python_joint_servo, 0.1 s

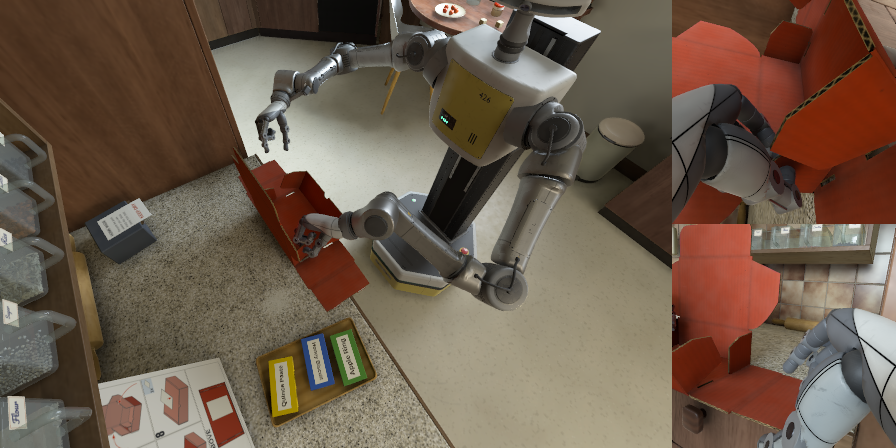R joints 11 64 -7 123 76 -32 27, 611 -296 955, 27 67 -70, 86 16 49, 44, tips 12 10 134, 16 92 135, 7 47 80, -11 43 71. L joints 49 37 -42 112 35 -60 -12, 725 64 950, 65 5 -76, -29 94 -19, 0, tips 19 -44 122, 20 -58 123, 7 -48 68, -11 -47 61. Torso joints 635. Base. Camera 845 402 1647, -29 -44 -85, -83 55 0
right.servo_j([0.185, 1.118, -0.130, 2.146, 1.335, -0.551, 0.465])
right.gripper.move(0.044)
right.move_thumb(0.012, 0.010, 0.134)
right.move_index(0.016, 0.092, 0.135)
right.move_middle(0.007, 0.047, 0.080)
right.move_ring(-0.011, 0.043, 0.071)
left.servo_j([0.859, 0.644, -0.727, 1.952, 0.610, -1.044, -0.216])
left.gripper.move(0.000)
left.move_thumb(0.019, -0.044, 0.122)
left.move_index(0.020, -0.058, 0.123)
left.move_middle(0.007, -0.048, 0.068)
left.move_ring(-0.011, -0.047, 0.061)
torso.move(0.635)
base.move(0.000, 0.000, 0.000)

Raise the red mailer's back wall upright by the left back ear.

right.servo_j([0.118, 1.107, -0.089, 2.132, 1.406, -0.493, 0.389])
right.move_ring(-0.011, 0.044, 0.070)
left.servo_j([0.856, 0.642, -0.728, 1.944, 0.610, -1.038, -0.218])
left.move_thumb(0.025, -0.069, 0.109)
left.move_index(0.025, -0.035, 0.107)
